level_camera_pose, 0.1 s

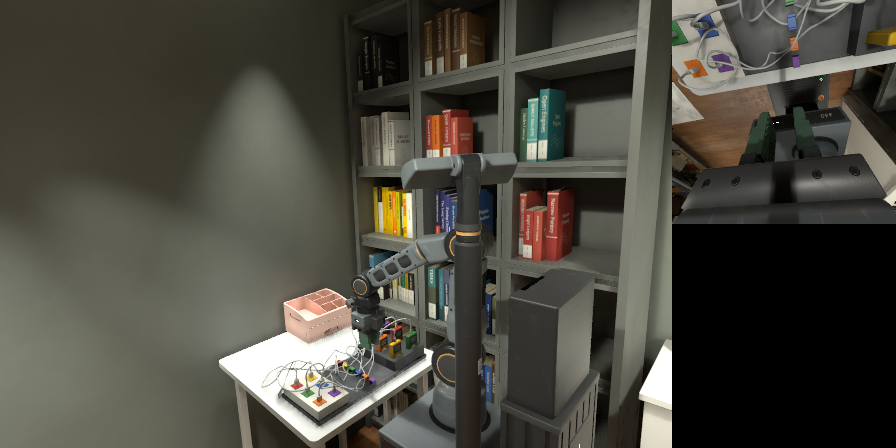R 67 573 1087, 1 100 0, 75 0 66, 25. Base. Camera 762, -1 18 98, 100 6 0
R517643522501600500575500566025 B500500500

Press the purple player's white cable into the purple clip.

R516645523501600500578500562025
